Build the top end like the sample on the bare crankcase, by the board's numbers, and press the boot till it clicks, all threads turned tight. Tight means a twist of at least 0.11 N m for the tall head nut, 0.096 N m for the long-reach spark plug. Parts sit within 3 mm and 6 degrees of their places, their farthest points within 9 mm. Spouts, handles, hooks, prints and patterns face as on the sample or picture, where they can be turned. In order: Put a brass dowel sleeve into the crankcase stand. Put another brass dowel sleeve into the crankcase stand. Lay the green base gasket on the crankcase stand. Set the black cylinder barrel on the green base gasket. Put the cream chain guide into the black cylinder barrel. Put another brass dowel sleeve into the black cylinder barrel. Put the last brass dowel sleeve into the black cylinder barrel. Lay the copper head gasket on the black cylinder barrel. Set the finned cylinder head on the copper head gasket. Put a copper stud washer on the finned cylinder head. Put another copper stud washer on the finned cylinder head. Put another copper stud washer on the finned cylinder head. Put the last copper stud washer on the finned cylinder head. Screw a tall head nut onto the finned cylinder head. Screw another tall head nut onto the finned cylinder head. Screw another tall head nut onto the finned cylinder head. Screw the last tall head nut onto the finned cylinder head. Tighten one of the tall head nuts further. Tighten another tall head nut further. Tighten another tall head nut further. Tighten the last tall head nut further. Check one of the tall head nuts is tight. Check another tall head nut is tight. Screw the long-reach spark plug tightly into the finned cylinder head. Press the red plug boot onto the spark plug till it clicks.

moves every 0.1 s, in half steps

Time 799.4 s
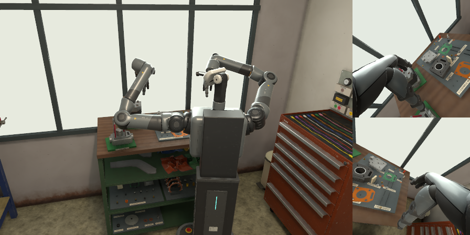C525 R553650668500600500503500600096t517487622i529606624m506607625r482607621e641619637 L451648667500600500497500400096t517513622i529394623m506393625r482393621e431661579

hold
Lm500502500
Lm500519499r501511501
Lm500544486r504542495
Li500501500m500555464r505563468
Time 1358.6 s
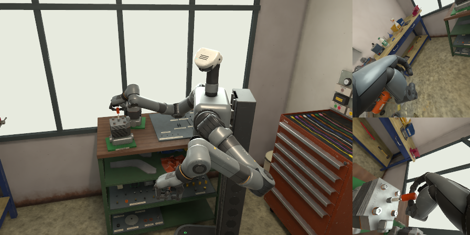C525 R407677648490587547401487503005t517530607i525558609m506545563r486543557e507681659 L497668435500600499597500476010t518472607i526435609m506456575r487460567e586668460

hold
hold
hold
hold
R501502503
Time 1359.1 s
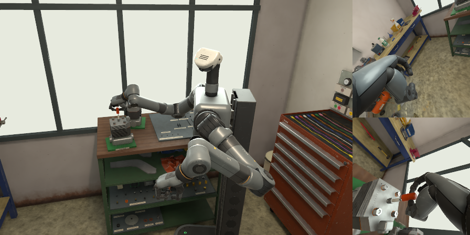C525 R407677648490588547401487503005t517530607i525558609m506545563r486543557e507681659 L497668435500600499597500476010t518472607i526435609m506456575r487460567e586668460

R502504505502500501500
R502508505503500503500
R501510503503500503500
R501510503
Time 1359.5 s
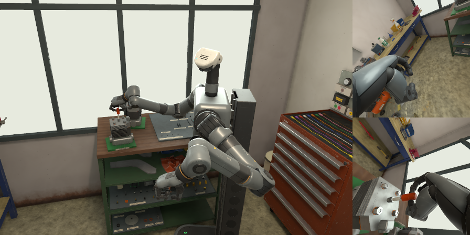C525 R407678649488587549401485503005t517530607i525558609m506545563r486543557e508682660 L497668435500600499597500476010t518472607i526435609m506456575r487460567e586668460

R500510500
R500510500
R500510500
R500510500
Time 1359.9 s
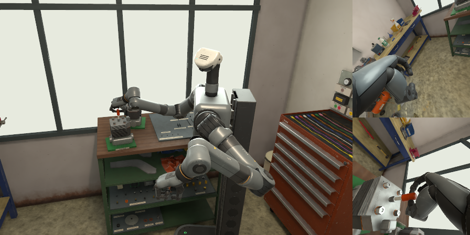C525 R407680649488586549401485503005t517530607i525558609m506545563r486543557e509682660 L497668435500600499597500476010t518472607i526435609m506456575r487460567e586668460

R500510500
R500508500
hold
R500502500
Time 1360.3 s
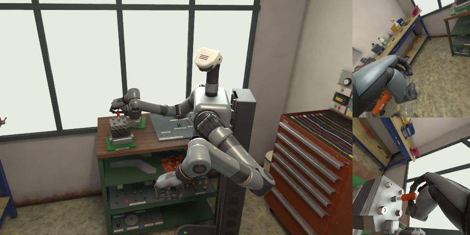C525 R407682649488586549401485503005t517530607i525558609m506545563r486543557e510683660 L497668435500600499597500476010t518472607i526435609m506456575r487460567e586668460

hold
hold
R500504500t502511496i499489494
R500508500t503517492i499484490m500500501
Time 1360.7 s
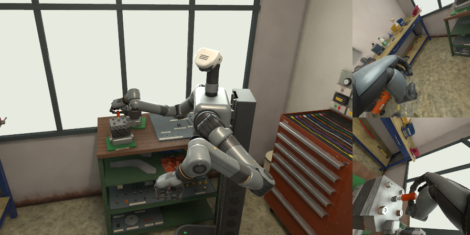C525 R407682649488586549401485503005t517531607i525558609m506545563r486543557e510683660 L497668435500600499597500476010t518472607i526435609m506456575r487460567e586668460

R500512500t504518491i499483489
R500512500t504519491i498482489
R502514501
R503516499m500500499
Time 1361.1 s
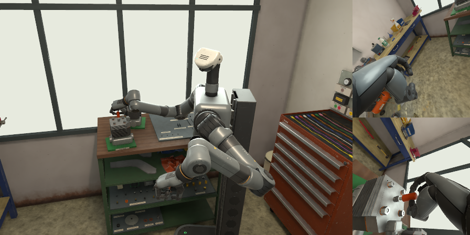C525 R407684649488586549401484503003t515532607i525558608m506545564r486543557e511684659 L497668435500600499597500476010t518472607i526435609m506456575r487460567e586668460

R503520499
R502526501
R502530501
R502532501
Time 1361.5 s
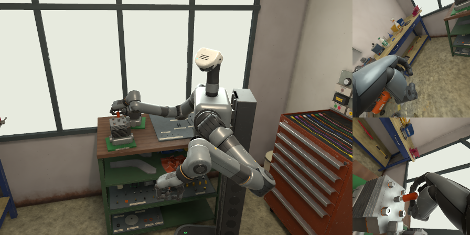C525 R407685649487586549401483503002t514533606i525558608m506545563r486543557e512684659 L497668435500600499597500476010t518472607i526435609m506456575r487460567e586668460

R502536501
R502538501
R504538501
hold
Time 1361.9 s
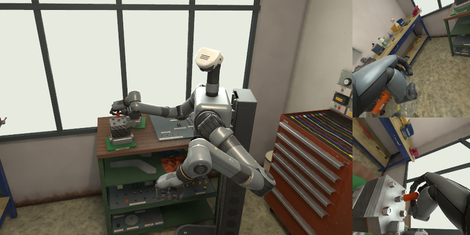C525 R407686649486586549402483503002t513533605i525558608m506545563r486543557e512685659 L497668435500600499597500475010t518472607i526435609m506456575r487460567e586668460

hold
Rt507516494
R502532501
R502524501
R502512501
R502502501
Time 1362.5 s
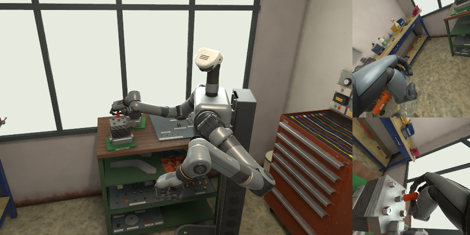C525 R407685649487587548401484503002t512534605i525558609m506545563r486543557e512684659 L497668435500600499597500476010t518472607i526435609m506456575r487460567e586668460

R501494503
R502494501
R502496501
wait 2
R502496501
hold
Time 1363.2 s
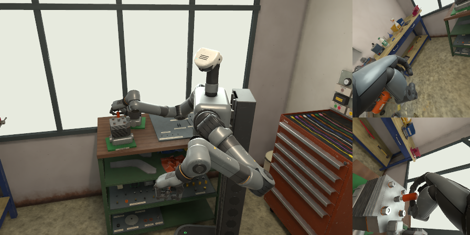C525 R407685649488587549401485503002t513533607i525558609m506545563r486543557e511684659 L497668435500600499597500476010t518472607i526435609m506456575r487460567e586668460

R502494501
hold
hold
R502498501t504514494i499487492
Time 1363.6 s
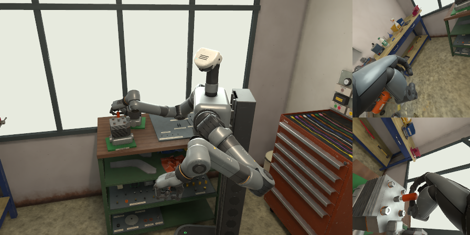C525 R407685649488586549401485503003t514532607i525558609m506545563r486543557e511684659 L496668435500600499597500476010t518472607i526435609m506456575r487460567e586668460

R502500501t501505498i499495498
Rt500499500i500501500
Ri500501500
Rt500499500i500502500
R502500501t500498499
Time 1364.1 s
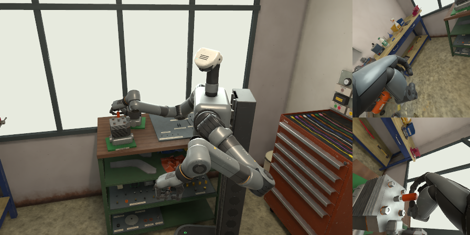C525 R407685649488586549401485503006t513530607i525560610m506545563r486543557e511684659 L497668435500600499597500476010t518472607i526435609m506456575r487460567e586668460

R502494501t501494501i501507500m500500502r500499502
R500488500t502490500i501513499m500499506r500499505
R501478498t503493501m500500506r500497507
R501466498t503497500i501505500m500500506r500498506
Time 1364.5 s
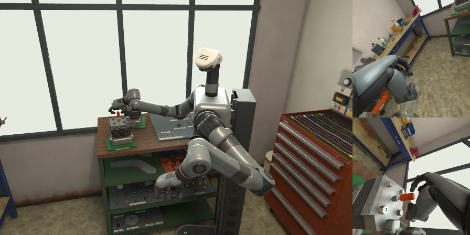C525 R407683650488586549401485503018t514523608i526569609m506544567r487542560e510683659 L497668435500600499597500475010t518472607i526435609m506456575r487460567e586668460

R500450500m500500506r500499505
R499438502
R500430500i500499500m500499503r500500502
R500430500
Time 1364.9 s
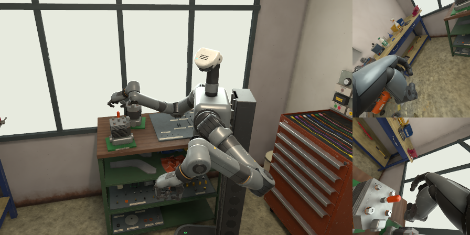C525 R407669649488586549401485503020t517521608i526572609m506544574r487540566e505679659 L497668435500600499597500475010t518472607i526435609m506456575r487460567e586668460

R500438500m500500501
R500452500
R500470500
R500484500
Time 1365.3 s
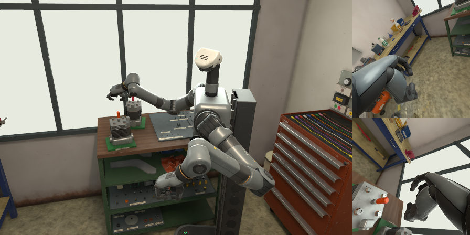C525 R407659649488586549401485502020t517521608i526571609m506544575r487540566e499675659 L497668435500600499597500476010t518472607i526435609m506456575r487460567e586668460

hold
hold
hold
hold
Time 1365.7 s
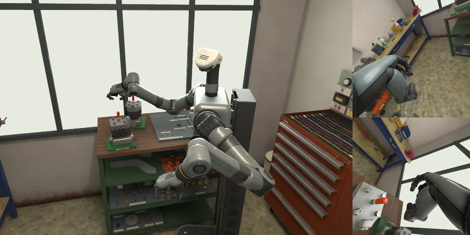C525 R407658649488586549401485503020t517521608i526571609m506544575r487540566e499674659 L497668435500600499597500476010t518472607i526435609m506456575r487460567e586668460

hold
hold
hold
hold
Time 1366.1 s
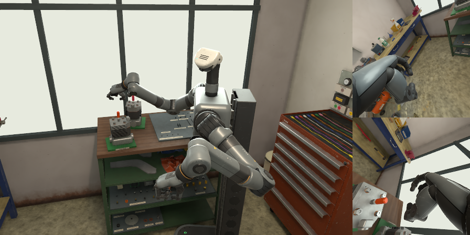C525 R407658649488586549401485503020t517521608i526571609m506544575r487540566e499675659 L497668435500600499597500476010t518472607i526435609m506456575r487460567e586668460

done
